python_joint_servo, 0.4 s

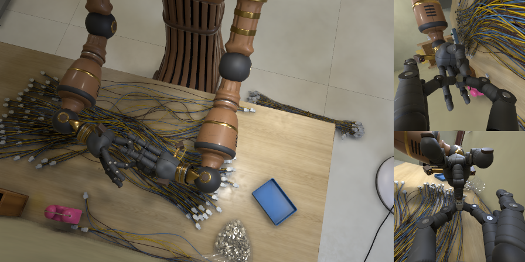R joints 24 -3 68 76 -76 -17, 643 16 139, 23 96 -18, 91 -15 37, 4, tips 0 -12 144, 23 77 146, 0 10 146, -23 77 146. L joints 37 1 51 -102 93 68, 641 22 148, -4 -98 -22, 34 19 -92, 16, tips 0 21 130, 23 -87 142, 0 -13 129, -23 -78 145. Torso joints 749. Camera 790 252 1056, -30 -8 -95, -26 97 1
right.servo_j([0.423, -0.058, 1.188, 1.322, -1.321, -0.302])
right.gripper.move(0.004)
right.move_thumb(0.000, -0.012, 0.144)
right.move_index(0.023, 0.077, 0.146)
right.move_middle(0.000, 0.010, 0.146)
right.move_ring(-0.023, 0.077, 0.146)
left.servo_j([0.642, 0.022, 0.892, -1.775, 1.615, 1.184])
left.gripper.move(0.016)
left.move_thumb(0.000, 0.021, 0.130)
left.move_index(0.023, -0.087, 0.142)
left.move_middle(0.000, -0.013, 0.129)
left.move_ring(-0.023, -0.078, 0.145)
torso.move(0.749)

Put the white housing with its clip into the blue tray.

right.servo_j([0.426, -0.061, 1.184, 1.320, -1.321, -0.305])
right.gripper.move(0.000)
right.move_thumb(0.000, -0.003, 0.140)
right.move_middle(0.000, -0.006, 0.139)
left.servo_j([0.642, 0.022, 0.890, -1.775, 1.614, 1.181])
left.gripper.move(0.001)
left.move_thumb(0.000, 0.015, 0.126)
left.move_index(0.023, -0.089, 0.140)
left.move_middle(0.000, -0.003, 0.124)
